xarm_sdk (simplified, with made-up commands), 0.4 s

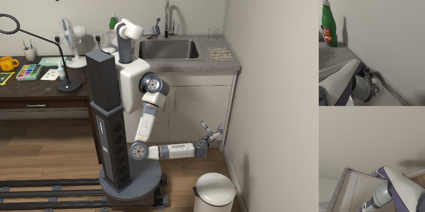R 293 -443 781, 67 73 10, 72 -62 -31, 96, tips 15 -12 123, 21 106 124, 4 106 125, -13 107 122, -28 104 102. L 798 544 932, 73 25 -63, 29 -96 -3, 21, tips 16 -22 124, 15 -73 125, 6 -43 75, -10 -40 66, -22 -39 59. Base. Camera -769 -1059 1766, 58 57 -58, 70 -72 -1
right.set_servo_cartesian([293.4, -443.0, 780.9, -71.8, -70.8, -59.6])
right.set_gripper_position(850)
right.move_thumb(14.9, -12.0, 123.1)
right.move_index(21.1, 105.6, 124.2)
right.move_middle(3.9, 106.3, 125.3)
right.move_ring(-12.6, 106.7, 121.6)
right.move_little(-28.1, 104.4, 102.2)
left.set_servo_cartesian([797.5, 543.8, 932.4, -176.9, -50.7, 14.5])
left.set_gripper_position(189)
left.move_thumb(16.4, -21.6, 123.9)
left.move_index(15.5, -72.5, 125.3)
left.move_middle(6.2, -43.3, 74.6)
left.move_ring(-9.9, -40.1, 66.4)
left.move_little(-21.7, -38.8, 59.2)
base.move(0.0, 0.0, 0.0)

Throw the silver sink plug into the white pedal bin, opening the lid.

right.set_servo_cartesian([294.2, -442.5, 781.0, -72.1, -70.8, -59.4])
left.set_servo_cartesian([798.1, 543.0, 935.6, -176.9, -50.7, 14.6])
left.set_gripper_position(208)
left.move_thumb(13.4, -19.6, 125.0)
left.move_index(15.4, -72.7, 125.3)
left.move_middle(6.2, -43.3, 74.7)
left.move_ring(-9.9, -40.2, 66.6)
left.move_little(-21.4, -38.8, 59.1)
